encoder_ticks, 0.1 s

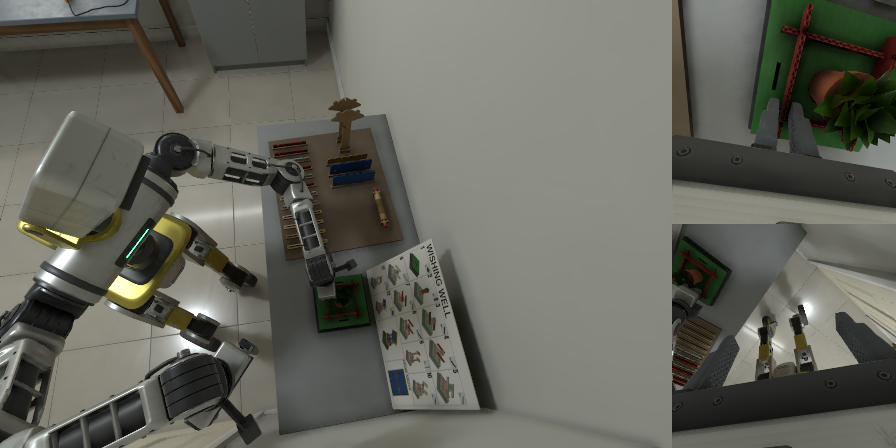R joints 132 28 -106 80 -55 101 -125, 450 -143 449, 0 0 -100, -10 -100 0, 110. L joints 56 31 -66 86 52 -90 81, 505 169 66, 14 7 -99, 54 -84 1, 13. Torso joints 460. Base. Camera 584 -62 1123, -13 38 -92, 91 42 4
3546,2369,841,2956,1417,3202,629,110,2681,2398,1297,3029,2641,1021,2974,13,460,0,0,2048

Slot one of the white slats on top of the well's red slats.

3546,2369,841,2956,1417,3202,629,110,2682,2399,1298,3031,2642,1020,2974,18,460,0,0,2048
